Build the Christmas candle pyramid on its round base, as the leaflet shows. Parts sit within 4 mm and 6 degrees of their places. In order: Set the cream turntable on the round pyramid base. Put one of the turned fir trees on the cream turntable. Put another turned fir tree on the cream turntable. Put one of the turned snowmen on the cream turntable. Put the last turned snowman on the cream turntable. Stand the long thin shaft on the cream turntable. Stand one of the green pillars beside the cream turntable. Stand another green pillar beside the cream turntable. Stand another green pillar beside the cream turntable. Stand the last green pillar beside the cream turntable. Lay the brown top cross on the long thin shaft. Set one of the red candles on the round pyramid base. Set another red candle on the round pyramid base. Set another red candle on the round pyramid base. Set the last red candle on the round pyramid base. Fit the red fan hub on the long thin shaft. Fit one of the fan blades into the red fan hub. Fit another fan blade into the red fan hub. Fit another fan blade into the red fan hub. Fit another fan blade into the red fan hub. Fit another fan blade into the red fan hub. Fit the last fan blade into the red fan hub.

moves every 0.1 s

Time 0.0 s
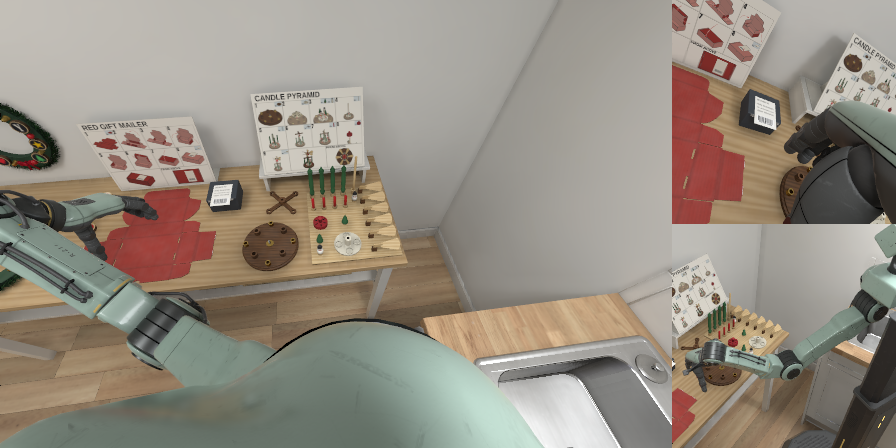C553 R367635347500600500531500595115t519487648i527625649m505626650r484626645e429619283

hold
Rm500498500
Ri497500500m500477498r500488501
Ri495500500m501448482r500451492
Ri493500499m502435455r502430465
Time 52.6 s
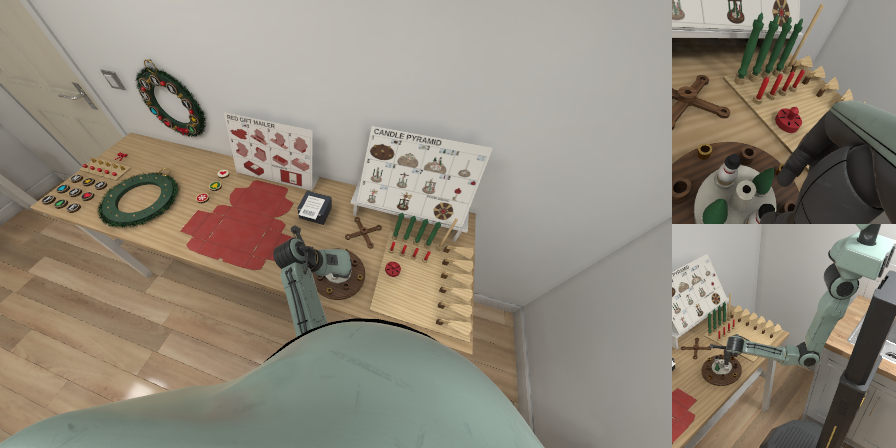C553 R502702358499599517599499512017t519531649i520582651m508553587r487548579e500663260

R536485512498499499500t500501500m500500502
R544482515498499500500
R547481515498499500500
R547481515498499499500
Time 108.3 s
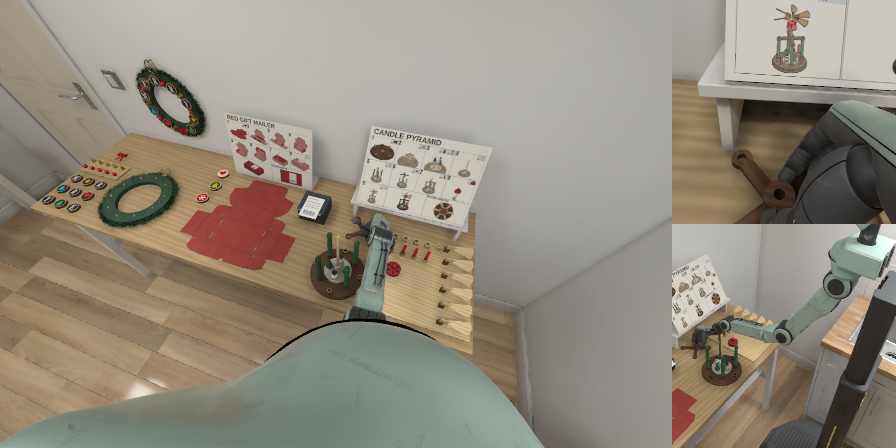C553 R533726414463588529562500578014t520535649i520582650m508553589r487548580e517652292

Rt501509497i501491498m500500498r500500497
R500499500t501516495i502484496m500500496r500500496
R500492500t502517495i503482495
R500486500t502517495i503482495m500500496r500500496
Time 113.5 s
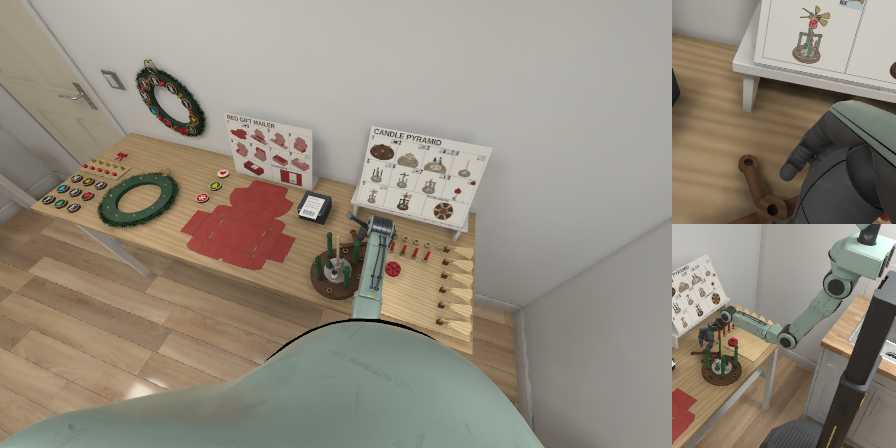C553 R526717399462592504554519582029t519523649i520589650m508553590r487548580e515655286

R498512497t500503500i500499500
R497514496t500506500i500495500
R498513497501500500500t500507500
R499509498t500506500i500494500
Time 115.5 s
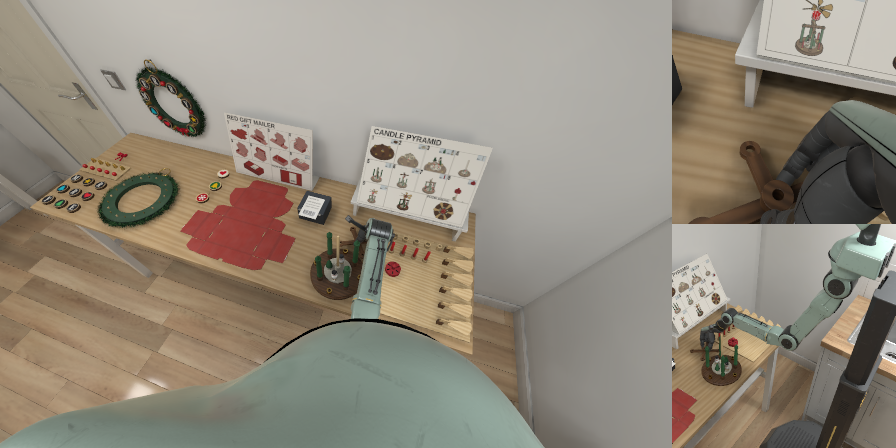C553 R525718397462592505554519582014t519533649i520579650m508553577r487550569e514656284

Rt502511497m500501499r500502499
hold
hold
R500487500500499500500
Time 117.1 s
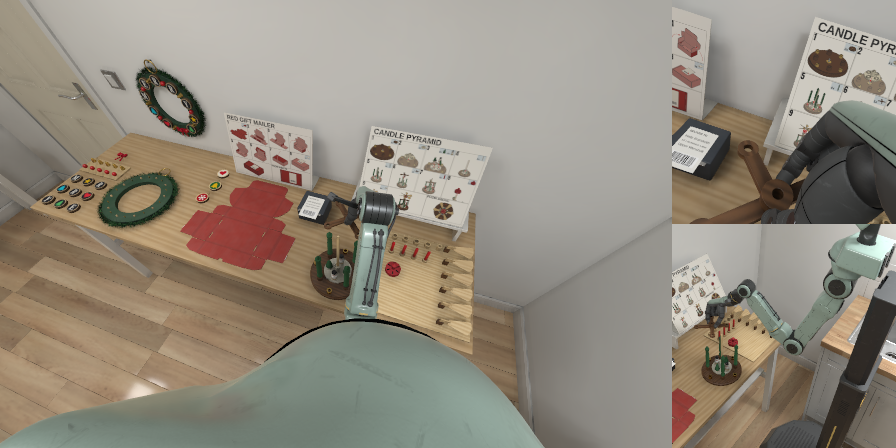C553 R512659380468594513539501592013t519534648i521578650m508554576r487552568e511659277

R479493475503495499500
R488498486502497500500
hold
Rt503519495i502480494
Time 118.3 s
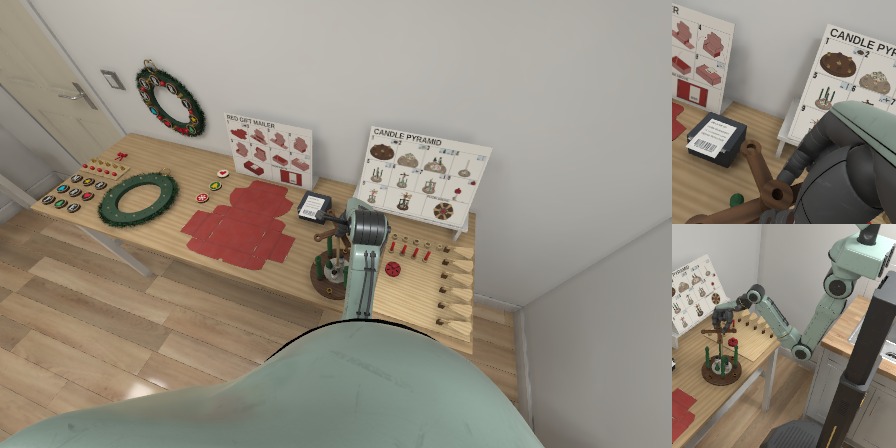C553 R506659369468594513535499594014t520533649i520578650m508554575r487552567e508662266

R496502487
R497503490499500499500
R499503496
R499503500
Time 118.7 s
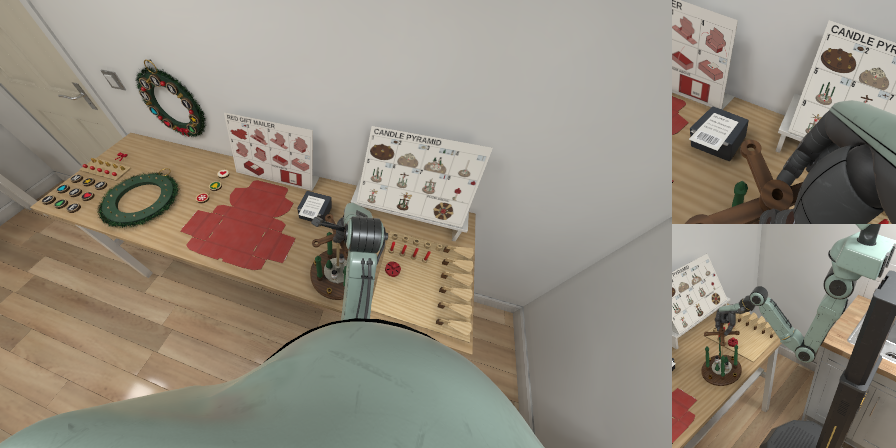C553 R505661365469594513536499593014t520533649i520578650m508554575r487552567e507662262

R500503500
R500503500
R500505500
R500510500
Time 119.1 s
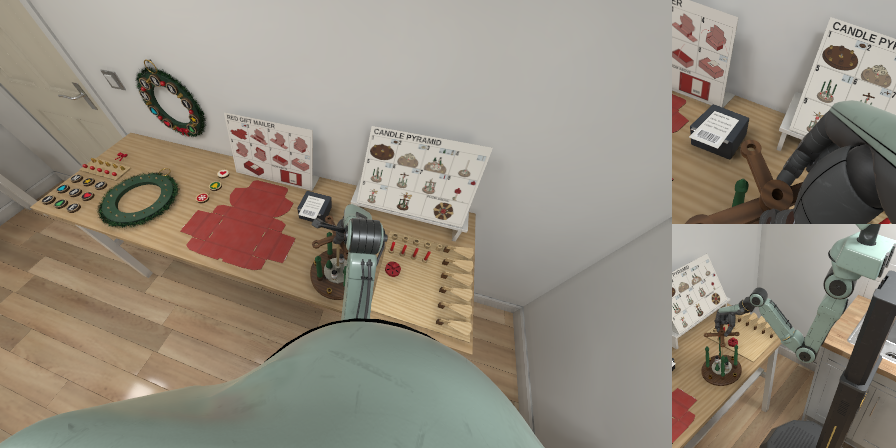C553 R505663366469594513535499594014t520533649i520578650m508554575r487552567e507663261

R500516500
R500521500
R500524500
R500524500
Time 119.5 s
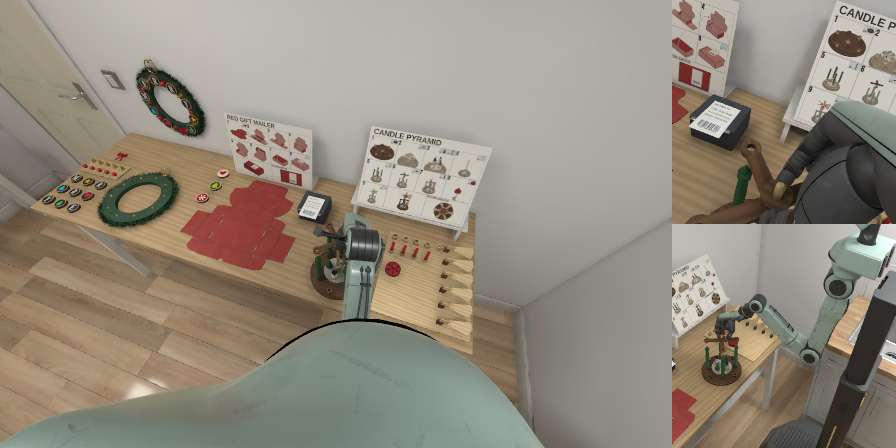C553 R505672366469594512535499594014t520533649i520578650m508554575r487552567e506663256

R500521500t501512497i502489497m500500501
R500515500t500511498i501490498
R500506500
hold
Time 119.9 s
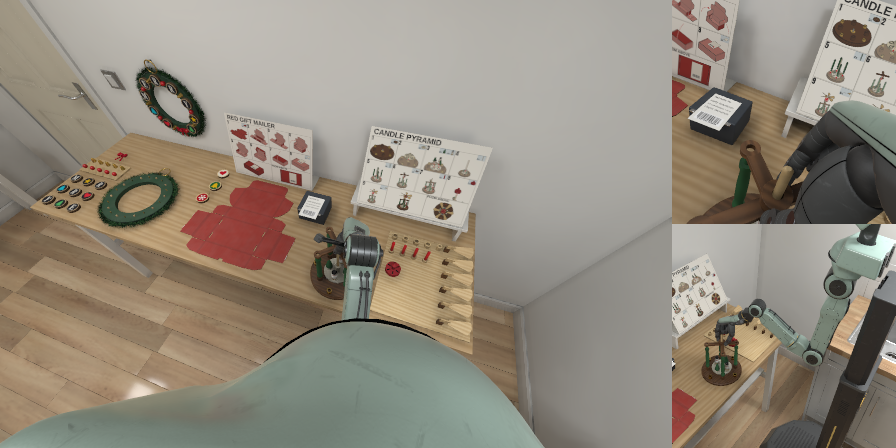C553 R505678366469594512535499594014t520534649i520579650m508554576r487552567e506664252

hold
hold
hold
R500501500500500501500
R501503500500499502500
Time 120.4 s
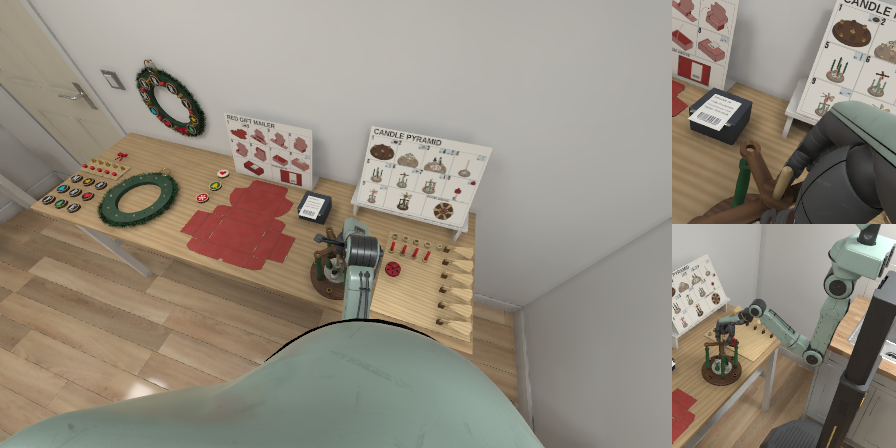C553 R505678366468594513535499594014t520534649i520579650m508554576r487552567e506664252

R501504501
R500504501
R500505500
R500505499
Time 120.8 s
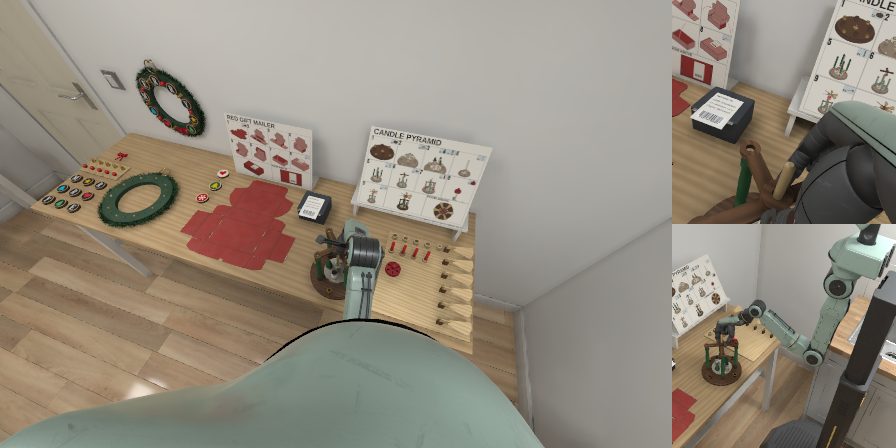C553 R505680366467594512535500594014t520534649i520579650m508554576r487552567e506664252

R500505500
R500506500
R500506500
R500505500
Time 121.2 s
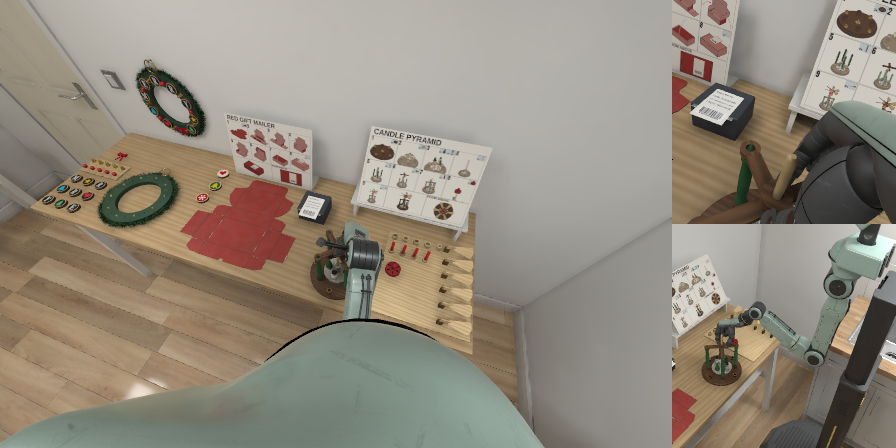C553 R505682366467594512535500594014t520534649i520579650m508554576r487552567e506664251

R500503500
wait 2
Rt501508498i501492498
Rt500503499i500497499
R500499500t500499500i500501500
hold
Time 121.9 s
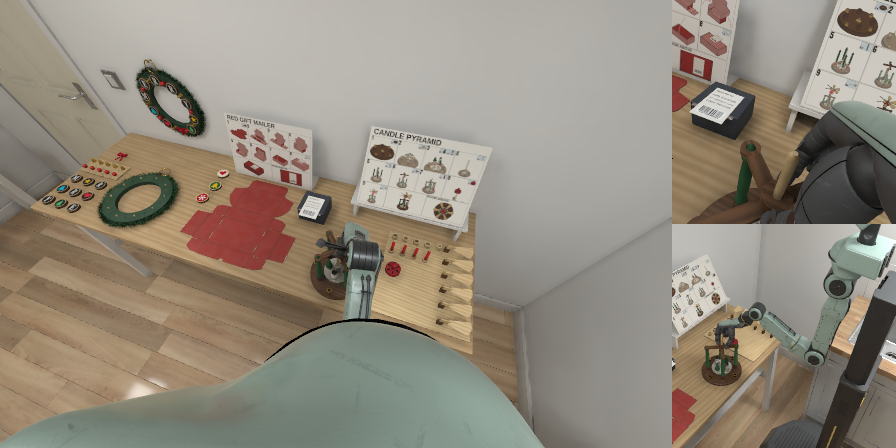C553 R505683366467594512535500594016t520532649i520580650m508554576r487552567e506664250

Rt500499500i500501500
Rt500499500i500501500
Rt500497500i499503500
Rt500494500i499506500m500499504r500498504
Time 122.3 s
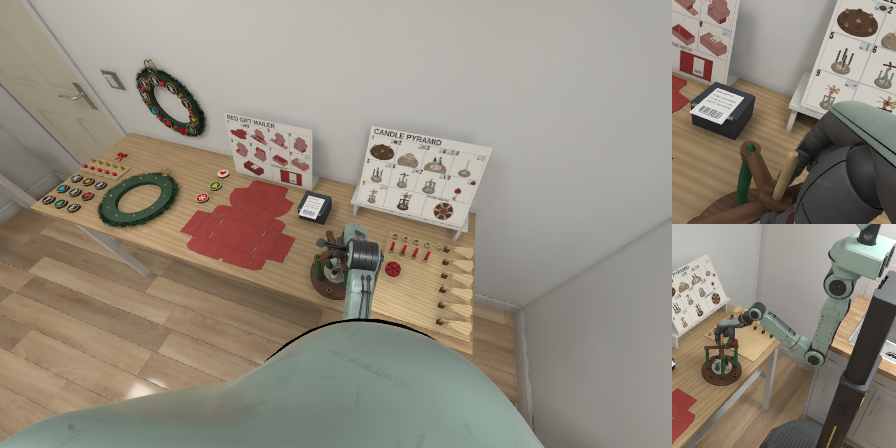C553 R505683366467594512535500594019t519530649i520583650m508554576r487552567e506664250

Rt500493500i499506500m500498508r500497507
R500499500m500498509r500497509
R500495500m500500507r500498507
R500490500m500500503r500500506
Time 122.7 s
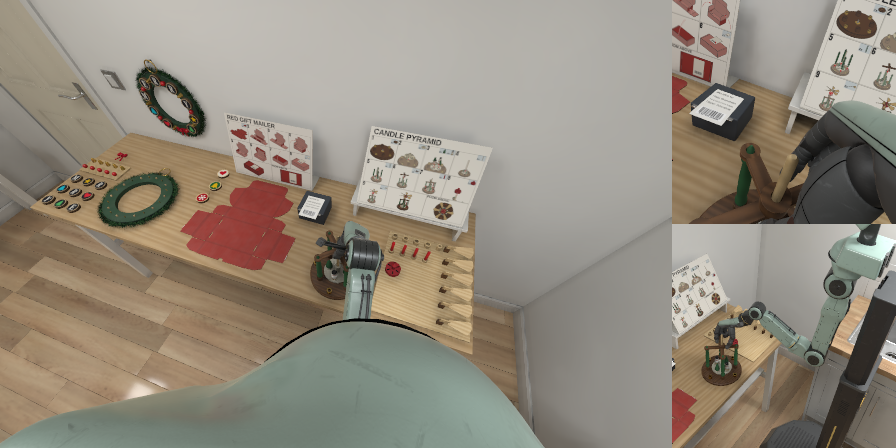C553 R505681366467594512535500594027t519524649i519588650m508552586r487548577e506664251

R500486500m500500503
R502485501m500500503r500500502
R510489505498498497500
R519494510497497493500t500503500i500496500
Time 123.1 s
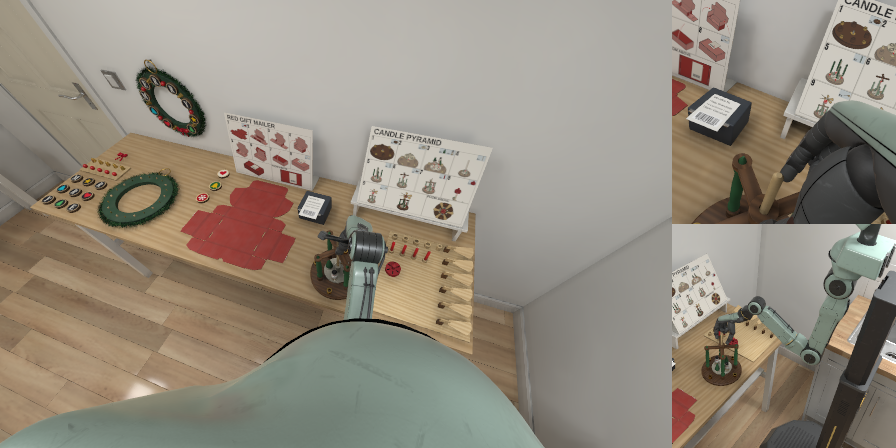C553 R508676367470595511533500594027t519524649i519588650m508552589r487548579e507663255

R531499517496495489500t500506500i501493500
R541503522496494485500
R545506524496493483500t500501500i500497500
R546510523496493483500t500505499i501493499
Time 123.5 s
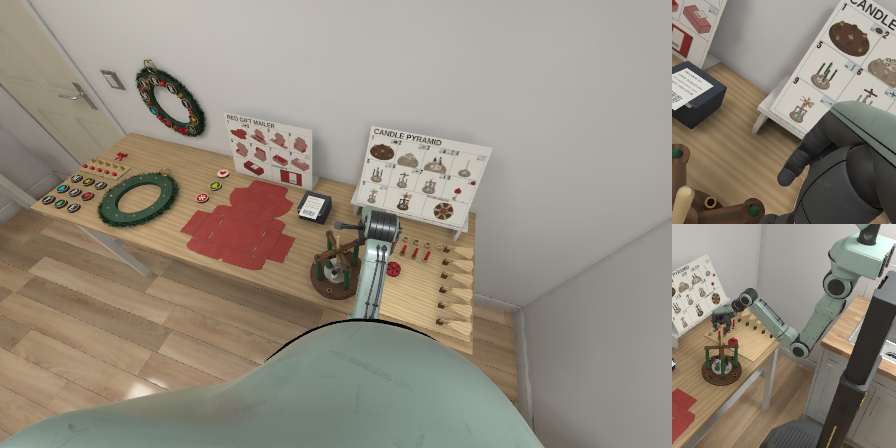C553 R526678376491600502524500597019t519529649i520582650m508552589r487548579e510661268

R545513523496493483500t500502500i500499500
R544516522497493483500
R542521521498494483500
R539528520499494483500i500501500
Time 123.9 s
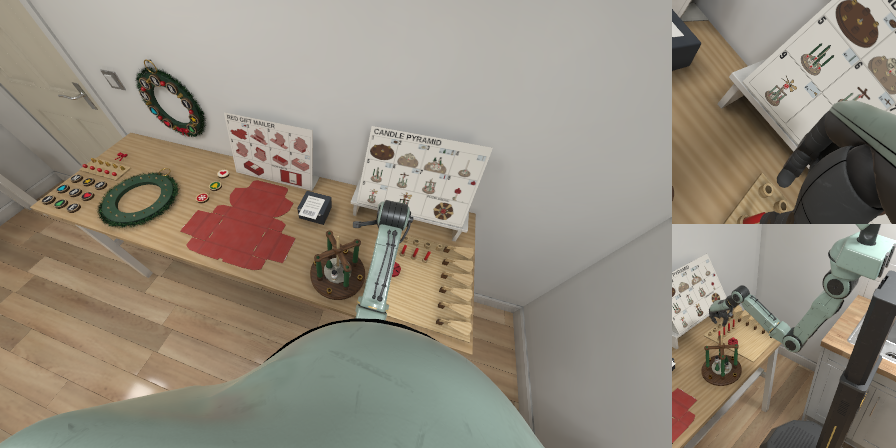C553 R547686385516599497514501599016t520531649i520581650m508552589r487548579e515658278

R532535517499494484500
R525541512500495486500
R515538507500496490500
R506531503501497494500
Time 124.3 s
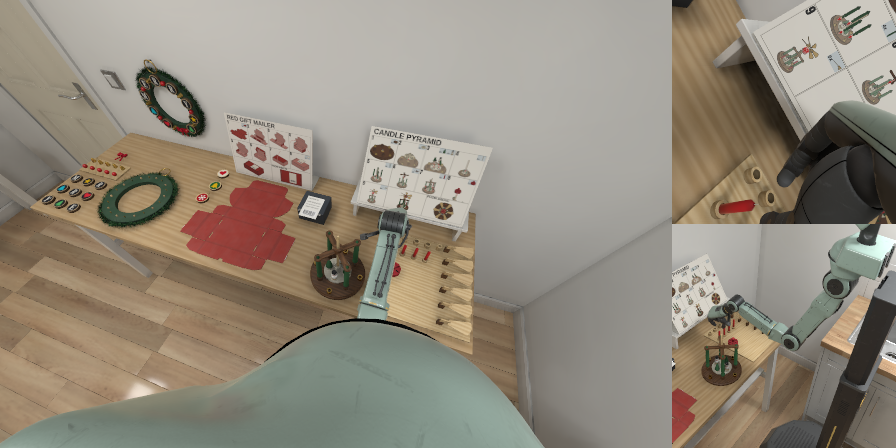C553 R557702390532595497507501600016t519531649i520581650m508552589r487548579e516657280

R501518501501499497500
hold
hold
hold
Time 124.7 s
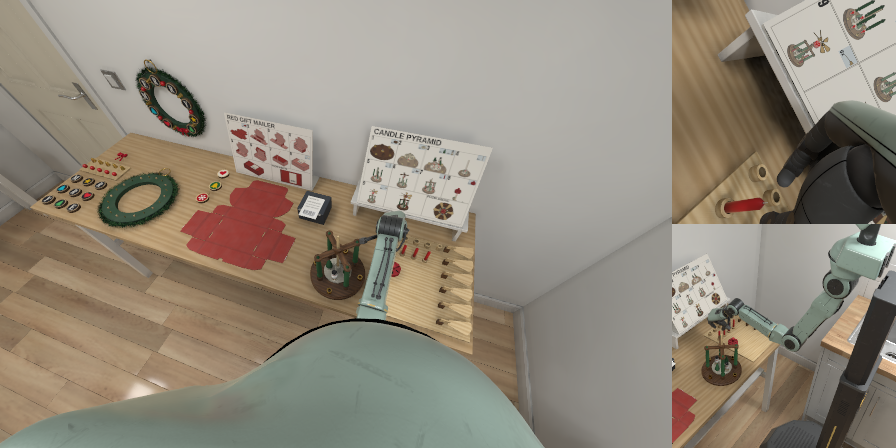C553 R557705390534594498506500600016t519531649i520581650m508552589r487548579e515657280

R501509499
R501518499501500499500t500503500i500497500
R501521499t500506500i500494500
R500517500t500506500
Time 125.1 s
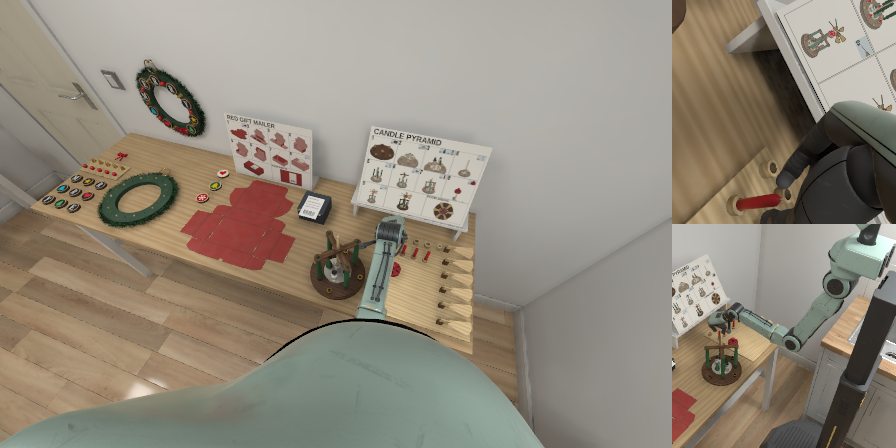C553 R558712390535594498506500600011t520535649i520577650m508552589r487548579e515658279

R500510500t500505500i501494500
Rt500505500i501494500
Rt500505500i501494500
Rt500505500i501494500
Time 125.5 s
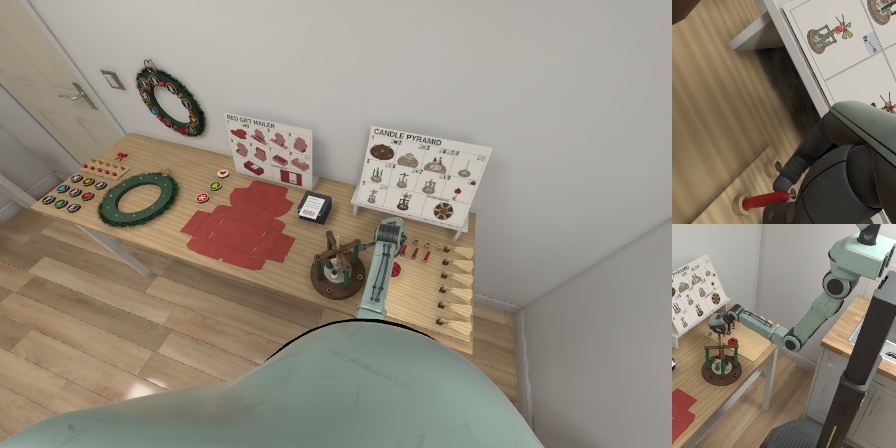C553 R558714390535594498506499600001t520541649i522570651m508552589r487548579e515658279

Rt500505500i501494500
Rt500503499i500496499
Rt501509497i501491497m500500498r500500498
Rt501515494i502486494m500500496r500500496
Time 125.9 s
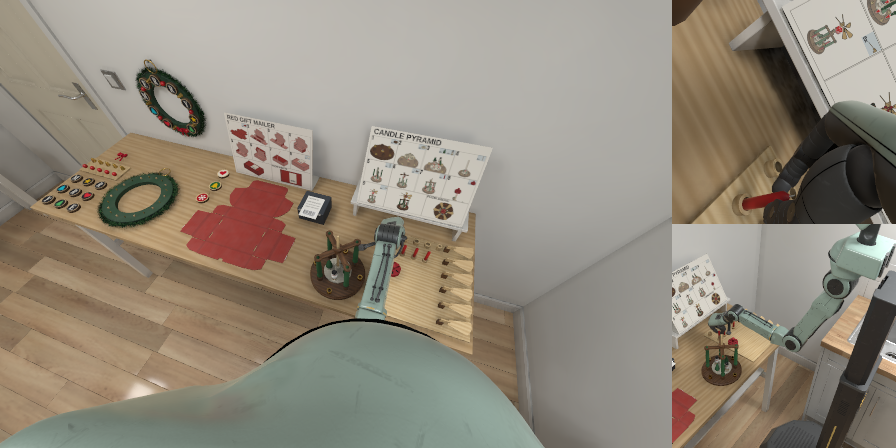C553 R558714390535594498506499600000t520542649i522568651m508552588r487548578e515658279

R500496500t502516494i503485494
R500491500t502517495i503484494m500500496r500500496
R500489500m500500496r500500497
R500489500m500500496r500500497
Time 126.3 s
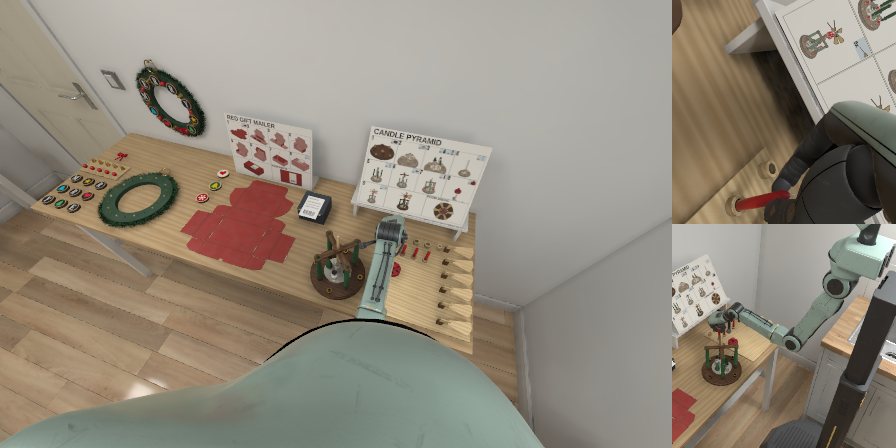C553 R558710390535594499506499600000t520543649i522568650m508552583r487548573e515658279

R500493500m500500496r500501497
hold
R500500500m500500496r500501497
hold
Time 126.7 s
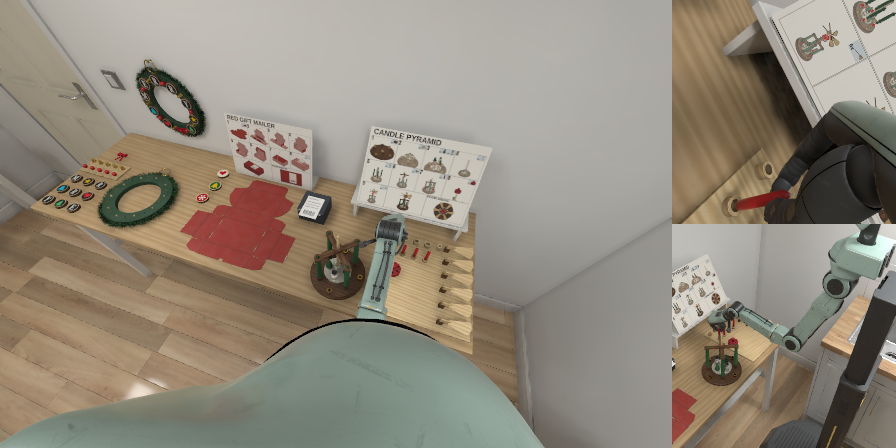C553 R558709390535594498506499600000t520543649i522568650m508552578r487549570e515658279

R498498499m500501497r500501497
R491487499
R483475498
R475466497500499500500t502515495m500501499r500502499
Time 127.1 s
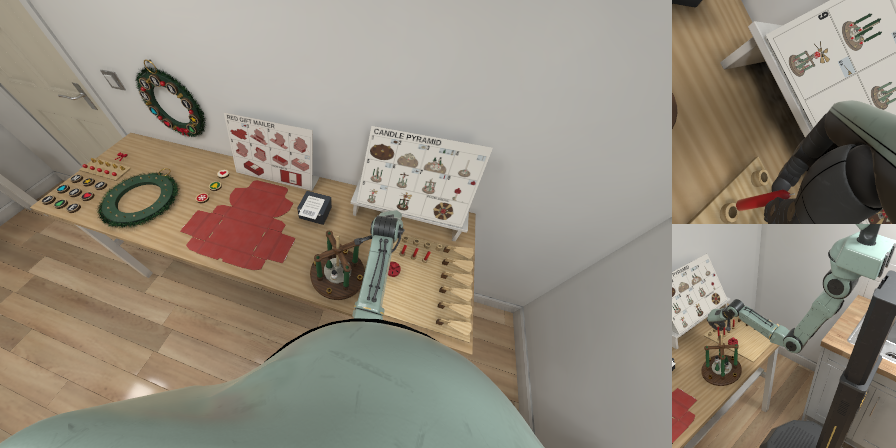C553 R552702389535594499506499600000t520543649i522568650m508553576r487550568e514658278

R469461496
R466460496
R465462495500499500500
R463463493
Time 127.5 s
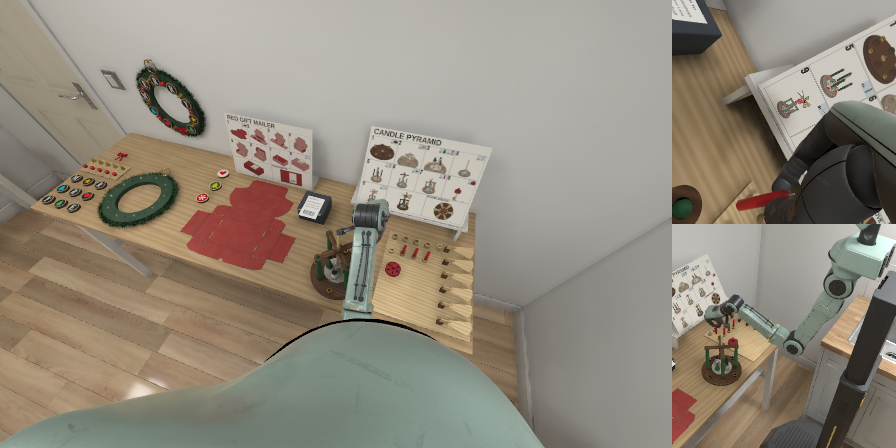C553 R538684387535594500504498600000t520543649i522568650m508554576r487552567e510659277

R461465491
R459468490500499501500
R457471490
R456475488500499500500
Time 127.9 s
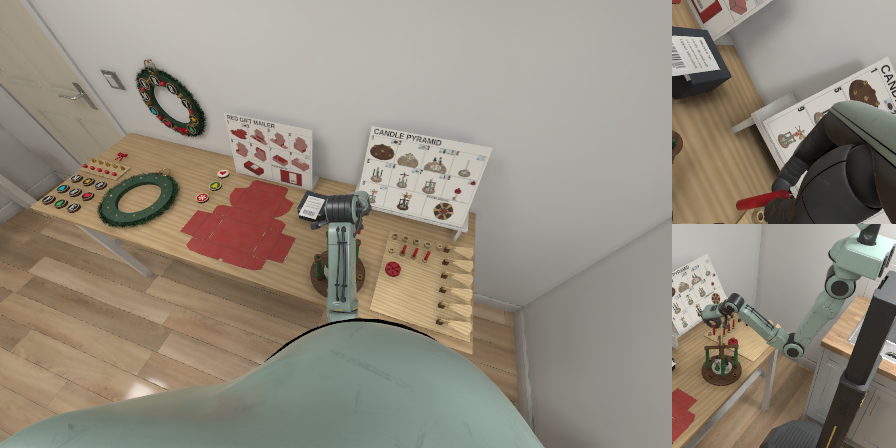C553 R519671383535594502503497600000t520543649i522568650m508554576r487552567e505659277

R454479487
R452487486500499500500
R451496485501498500500
R452510485
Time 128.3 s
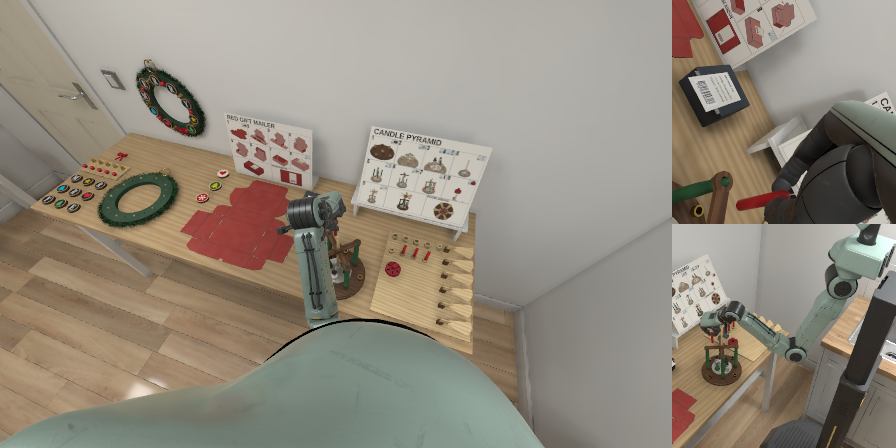C553 R499667377535593504501495600000t520543649i522568650m508554576r487552567e499659275

R457522487500498500500
R466534490501498500500
R475544493
R484550496501499501500
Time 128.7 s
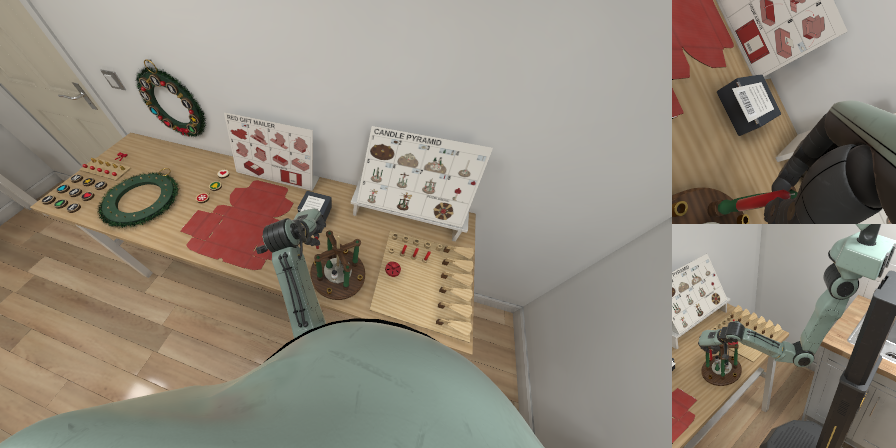C553 R485683373536593505499494600000t520543649i522568650m508554576r487552567e497661267

R490550499501498501500
R495547500
R498543501501499501500
R500531502
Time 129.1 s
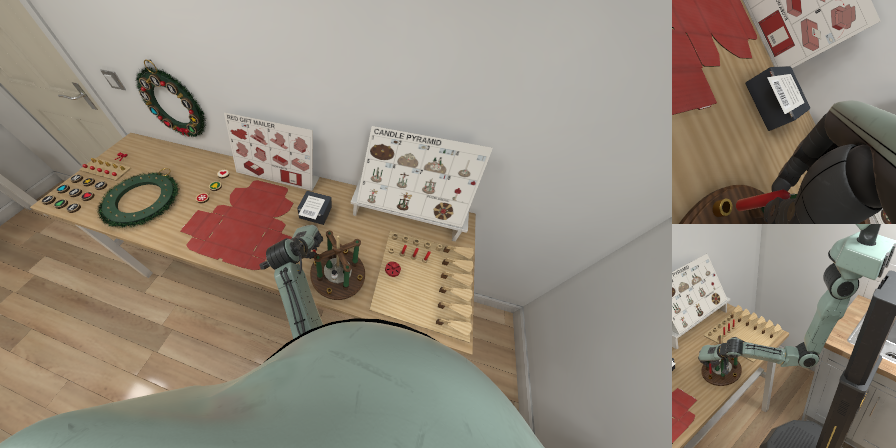C553 R482703373535593507498494600000t520543649i522568650m508554576r487552567e499662261

R501519501
R501508501
hold
R500500500
hold
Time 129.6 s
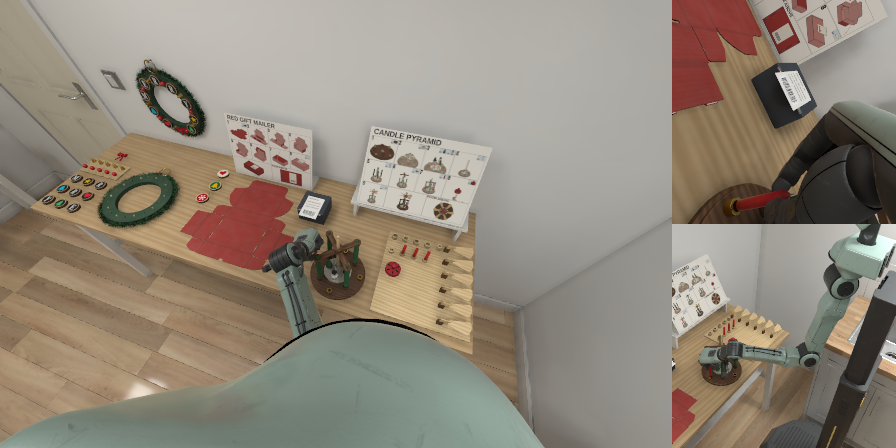C553 R483706374535593507498493600000t520543649i522568650m508554576r487552567e499663260

hold
R501500500
R501501501
R501502501
R500503500t503515495
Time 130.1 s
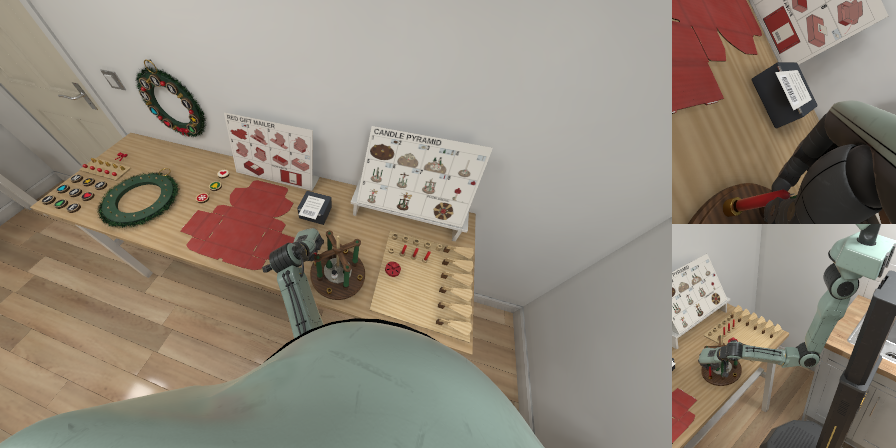C553 R483706374535593507498493600000t520543649i522568650m508554576r487552567e499663260

R500503500
R500503500
R500503500
R500504500
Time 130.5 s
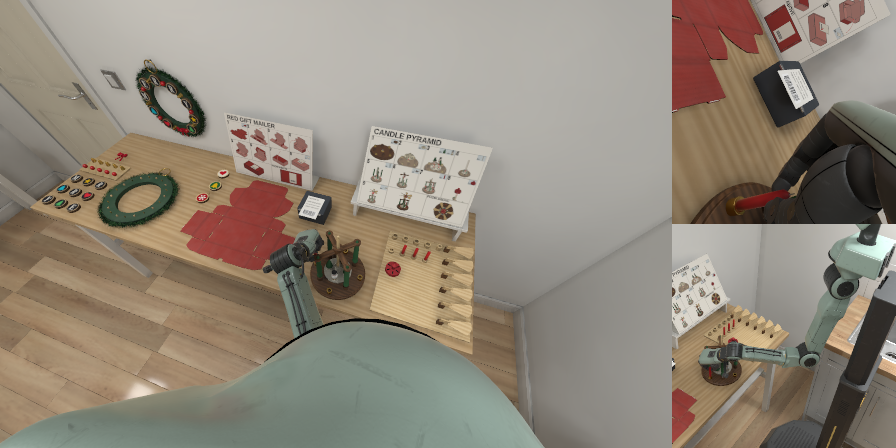C553 R483708374535593507498493600000t520543649i522568650m508554576r487552567e499663260

R500505500
R500505500
R500506499
R500506499
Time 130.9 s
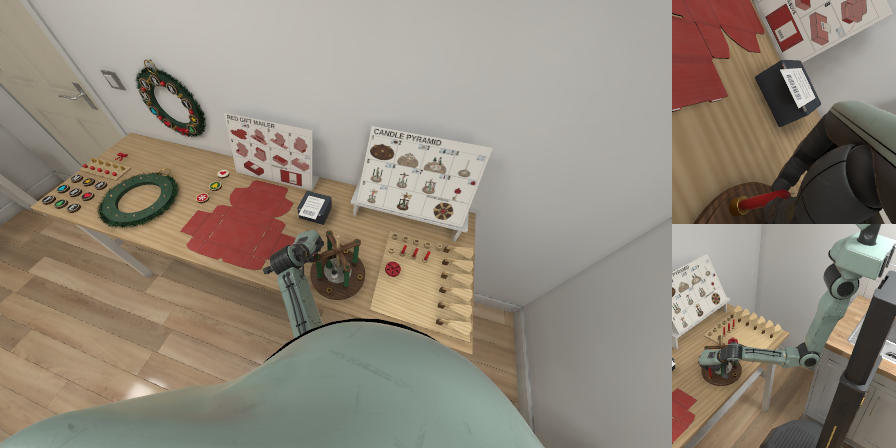C553 R483709374535593508497493600000t520543649i522568650m508554576r487552567e499663260

R500507500
R500507500
hold
hold
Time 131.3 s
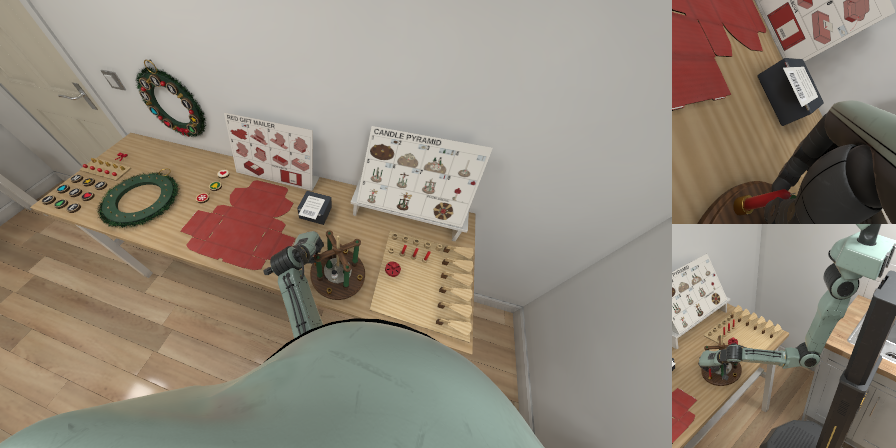C553 R483711374535593508498493600000t520543649i522569651m508554576r487552567e499663260

Rt503511497i502488496
R500502500t501504499i501496499
Rt500499500i500501500
hold
Rt500499500
Rt500499500i500501500
Rt500497500i499503500
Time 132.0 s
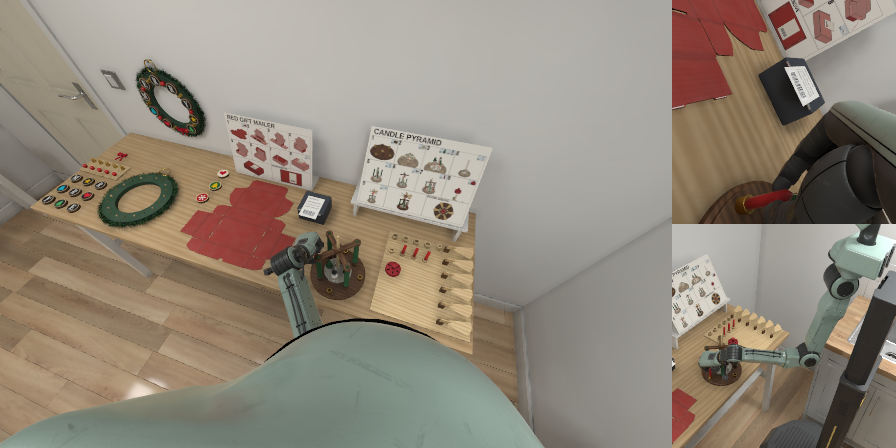C553 R483711374535593507498493600002t519541649i522570651m508554576r487552567e499663260

Rt501493499i499507499m500498503r500498503
Rt500493500i498508499m500499505r500497507
R500498500t500495500i499506500m500499510r500497508
R500492500i499502500r500498508
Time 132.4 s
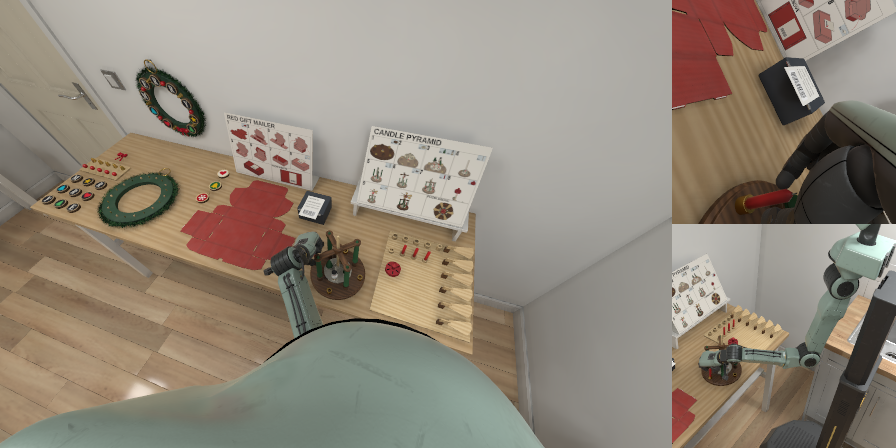C553 R483711374535593507498493600012t520534649i521578650m509552581r487549573e499663260

R500486500m499500504r500499506
R500481500m499500503r500500504
R501478500
R501474502m500500503
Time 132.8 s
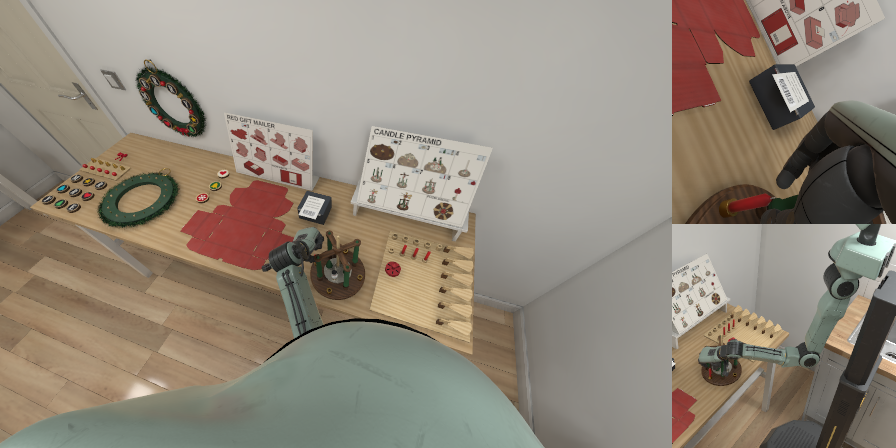C553 R483703374535593508497493600013t520534649i520578650m508552587r487548579e499663260

R501471504500501500500m500500503
R505464509500503500500
R510457513499504499500t500498500i500502500
R519459518499505499500
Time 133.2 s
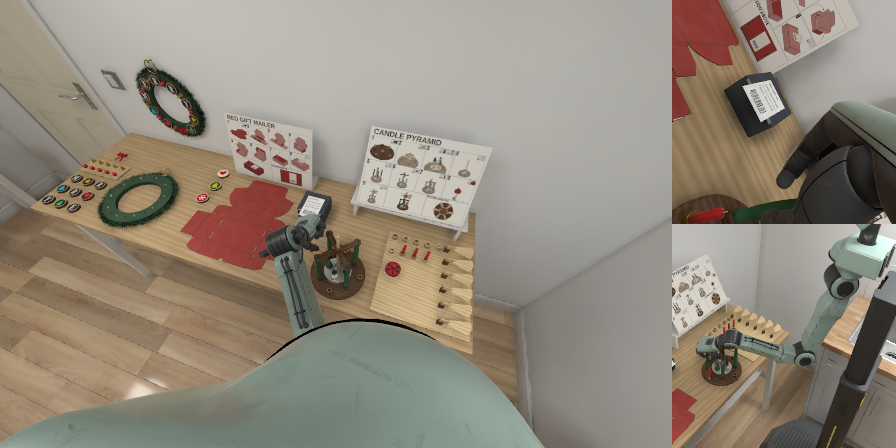C553 R485687377535593506501493600013t520533649i520579650m508552589r487548579e497661267

R528467522499507500500
R538479522499508500500
R544490520499509500500
R547500516500510500500
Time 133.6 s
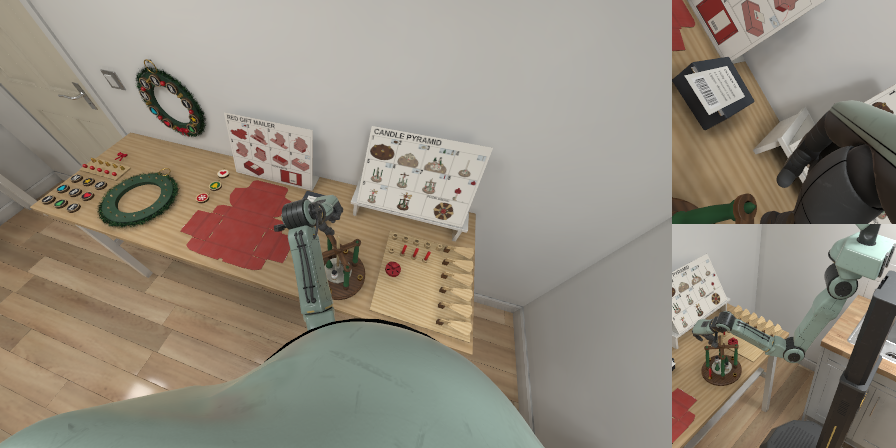C553 R501678386535594501513495599015t519532649i521580650m508552590r487548579e498658278

R548507512500510500500
R549513508500511500500
R549516506500511499500
R548518503499512499500
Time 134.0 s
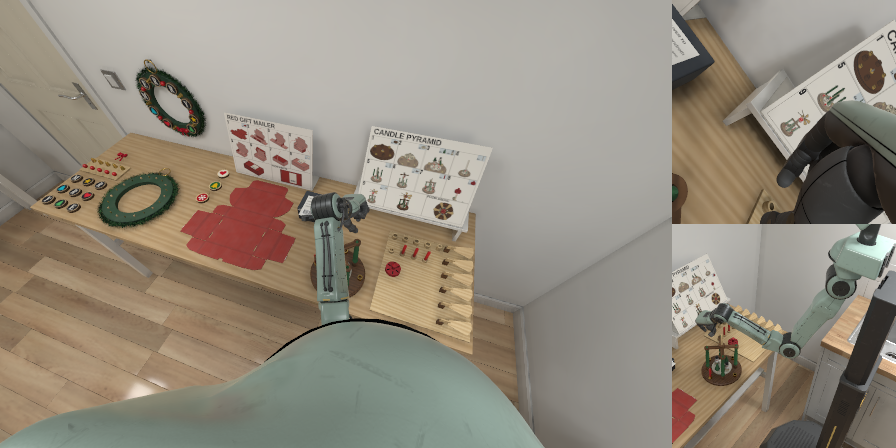C553 R522682390534594494528496596015t519532649i521580650m508552590r487548579e503657282

R547520501499513500500
R546521499500513500500
R546522498500514500500
R545523497499515500500
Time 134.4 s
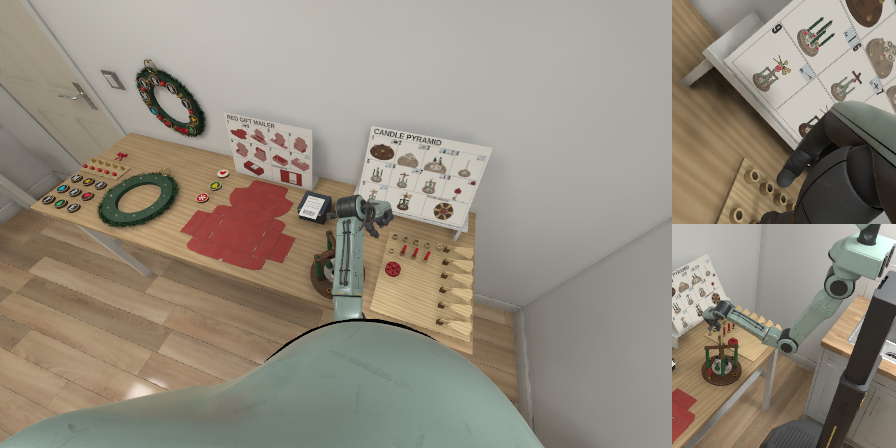C553 R543691389531594486548498588015t519532649i521580650m508552590r487548579e508656285

R545523496499516500500
R544523496500517500500
R542522496500516500500
R534519497500514500500
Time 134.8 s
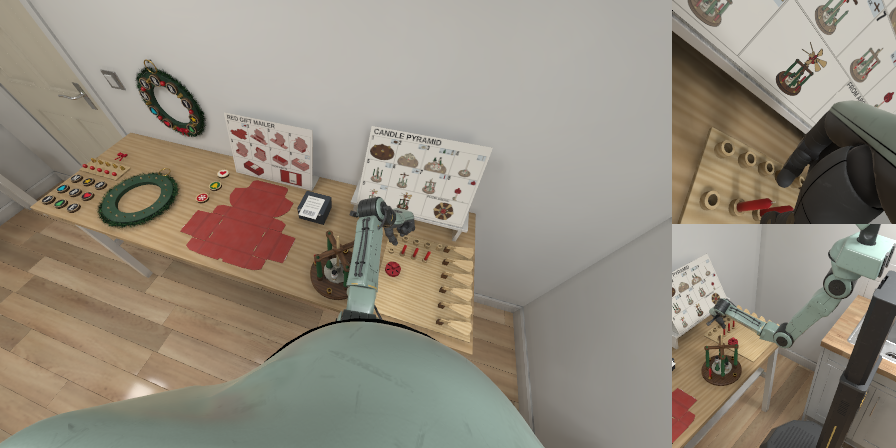C553 R562701387525594477568500573015t519532649i521580650m508552590r487548579e514653291

R523514500500510500500
R512507500500505500500
hold
hold
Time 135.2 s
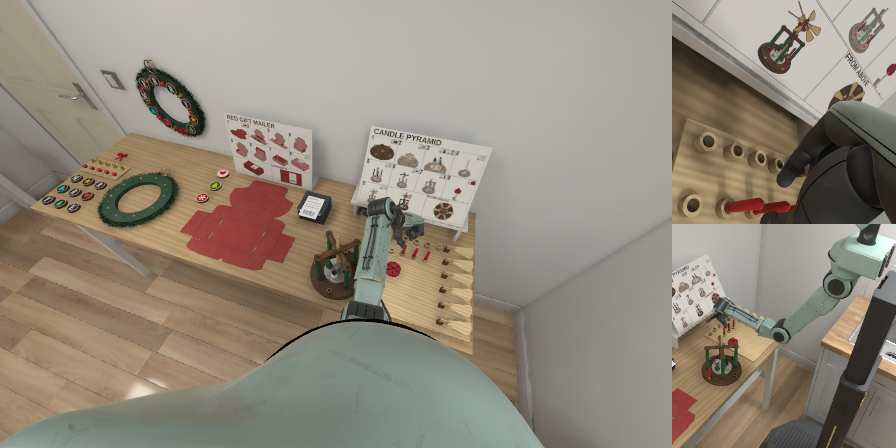C553 R569705387522594474575500566015t519532649i521580650m508552590r487548579e516651294

R499500500500500499500
hold
hold
hold
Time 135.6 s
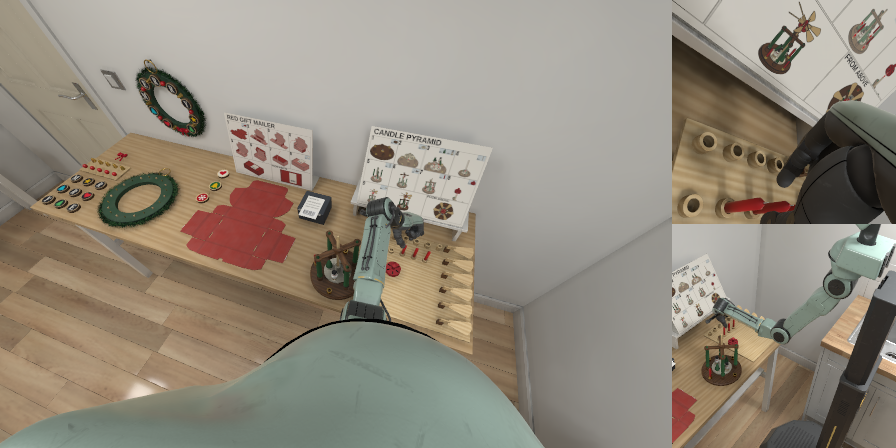C553 R568705387523594474575500566015t519532649i521580650m508552590r487548579e516651294

hold
R500509499
R501518498500500501500t500502500i500499500
R501520499t500505500i500496500
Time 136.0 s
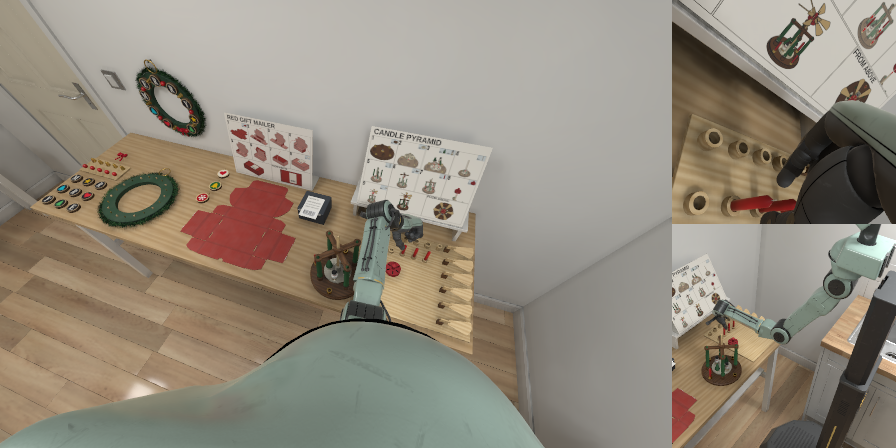C553 R569709387523594474575500566015t519532649i521580650m508552590r487548579e516651294

R500517500t500505500
R500510500t500505500i500496500
Rt500504500i500495500
Rt500504500
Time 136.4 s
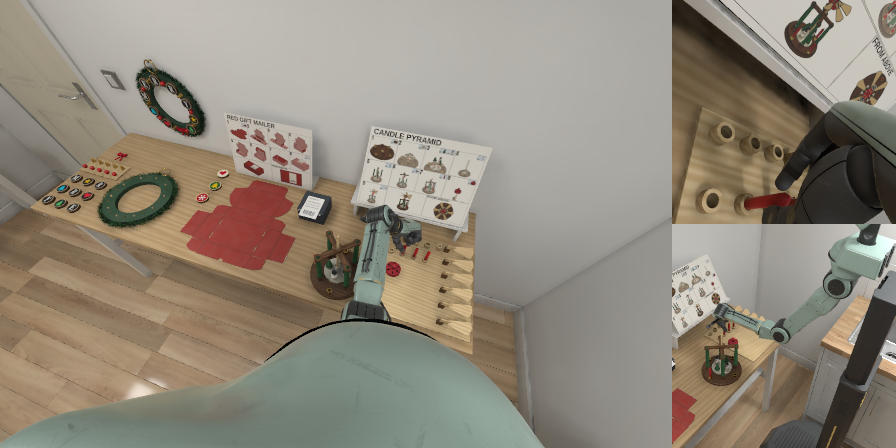C553 R569714387522594474575500566007t520538649i521575650m508552590r487548579e516651295

Rt500504500i501495500
Rt500504500i501495500
Rt500504500i501495500
Rt500502500i500497500
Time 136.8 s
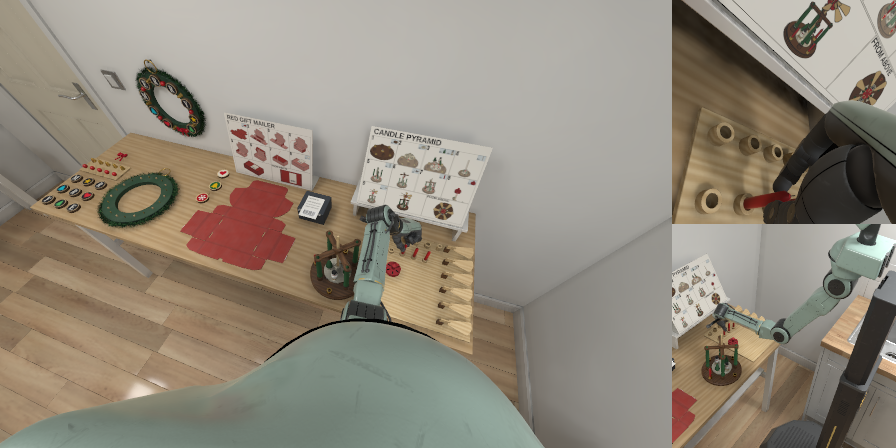C553 R569714387522594474575500566000t520542649i522570651m508552590r487548579e516651295

R500499500t500505498i500495498m500500499r500500499
R500496500t501511496i501490496m500500496r500500497
R500492500t502515495i503486495r500500496
R500489500m500500496
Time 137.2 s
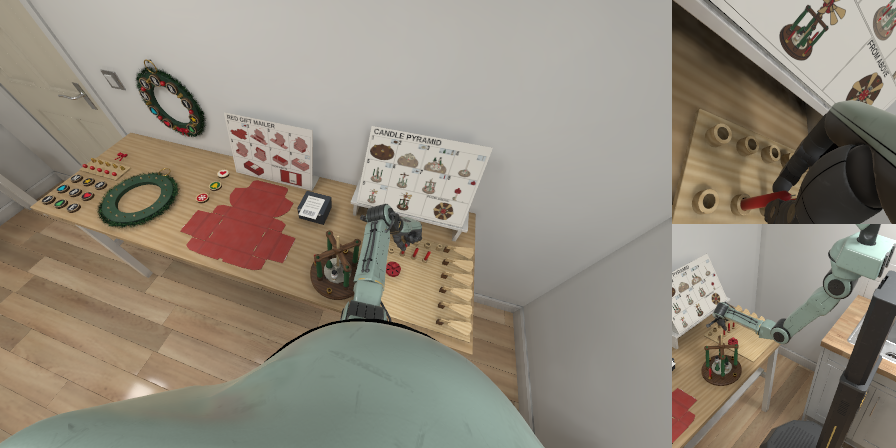C553 R569712386522594474575500566000t519543648i522569650m508552587r487549577e516651294

R500489500i502486495m500500496r500500497
R500494499m500500496r500500497
R500498500m500500496r500500497
Rt502514495m500500496r500501497
